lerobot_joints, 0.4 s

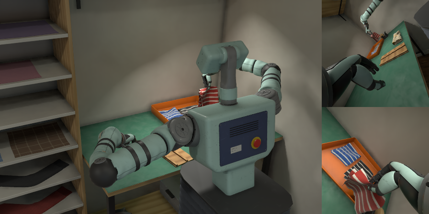R joints 87 72 -69 81 104 -76 49, 632 -323 206, -14 -2 -99, 99 7 -14, 0, tips 13 27 104, 16 39 104, 2 37 105. L joints -36 78 29 137 121 -40 -33, 325 290 141, 18 -25 -95, -56 77 -31, 30, tips 13 -18 105, 18 -60 106, 4 -60 105. Torso joints 196. Base. Camera -900 845 1013, 78 -44 -44, -48 -87 2
{"right_j1.pos": 86.8, "right_j2.pos": 71.5, "right_j3.pos": -69.2, "right_j4.pos": 80.6, "right_j5.pos": 103.8, "right_j6.pos": -75.7, "right_j7.pos": 48.6, "right_grip.pos": 0, "right_thumb_x.pos": 12.6, "right_thumb_y.pos": 27.0, "right_thumb_z.pos": 104.0, "right_index_x.pos": 16.5, "right_index_y.pos": 39.3, "right_index_z.pos": 104.4, "right_middle_x.pos": 2.5, "right_middle_y.pos": 37.1, "right_middle_z.pos": 104.9, "left_j1.pos": -35.9, "left_j2.pos": 78.3, "left_j3.pos": 29.2, "left_j4.pos": 137.0, "left_j5.pos": 120.9, "left_j6.pos": -39.9, "left_j7.pos": -32.7, "left_grip.pos": 37, "left_thumb_x.pos": 12.6, "left_thumb_y.pos": -18.1, "left_thumb_z.pos": 104.9, "left_index_x.pos": 17.7, "left_index_y.pos": -60.5, "left_index_z.pos": 105.5, "left_middle_x.pos": 3.5, "left_middle_y.pos": -60.5, "left_middle_z.pos": 105.3, "t1.pos": 196.1, "forward.pos": 0.0, "left.pos": 0.0, "turn_left.pos": 0.0}

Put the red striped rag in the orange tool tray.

{"right_j1.pos": 86.7, "right_j2.pos": 71.6, "right_j3.pos": -69.2, "right_j4.pos": 80.6, "right_j5.pos": 103.8, "right_j6.pos": -75.7, "right_j7.pos": 48.6, "right_grip.pos": 0, "right_thumb_x.pos": 15.0, "right_thumb_y.pos": 44.3, "right_thumb_z.pos": 97.8, "right_index_x.pos": 16.3, "right_index_y.pos": 27.3, "right_index_z.pos": 98.5, "right_middle_x.pos": 4.4, "right_middle_y.pos": 31.2, "right_middle_z.pos": 101.3, "left_j1.pos": -35.9, "left_j2.pos": 78.4, "left_j3.pos": 29.2, "left_j4.pos": 137.1, "left_j5.pos": 120.8, "left_j6.pos": -39.9, "left_j7.pos": -32.7, "left_grip.pos": 37, "left_thumb_x.pos": 12.6, "left_thumb_y.pos": -18.2, "left_thumb_z.pos": 104.9, "left_index_x.pos": 17.7, "left_index_y.pos": -60.4, "left_index_z.pos": 105.6, "left_middle_x.pos": 3.8, "left_middle_y.pos": -60.8, "left_middle_z.pos": 105.7, "t1.pos": 196.1, "forward.pos": 0.0, "left.pos": 0.0, "turn_left.pos": 0.0}
